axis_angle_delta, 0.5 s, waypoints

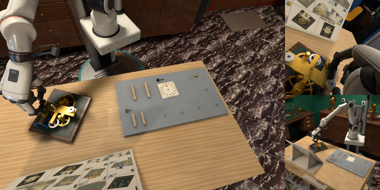R 423 -466 67, 1 0 -100, 67 -74 1, 0, tips 11 51 154, 37 81 156, 9 64 102, -14 59 91, -31 58 81. Base. Camera 870 -300 661, -38 30 -87, 55 83 5

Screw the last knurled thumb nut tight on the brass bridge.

position: 0.0 0.1 -0.1; rotation: 0.27 0.79 0.55 0.2; thumb: 1.3 -0.2 -0.1; index: -1.0 -0.1 -0.2; middle: 0.0 0.0 -0.1; ring: 0.0 0.0 0.0; little: 0.1 0.0 -0.1
base: 0.0 0.0 0.0
